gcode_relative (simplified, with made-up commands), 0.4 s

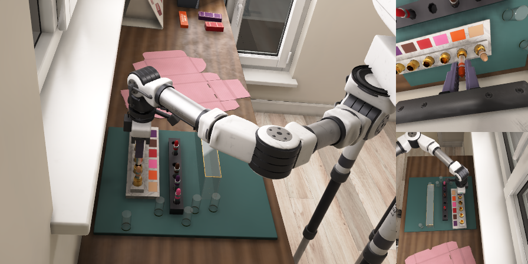R 798 -33 917, 1 0 -100, -1 100 0, 13. Base. Camera 803 848 1723, -14 -76 -63, -99 7 13

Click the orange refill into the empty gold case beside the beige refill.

G91 G1 X0.1 Y-0.2 Z-12.8 A0.0 B0.0 C0.0 S0.0
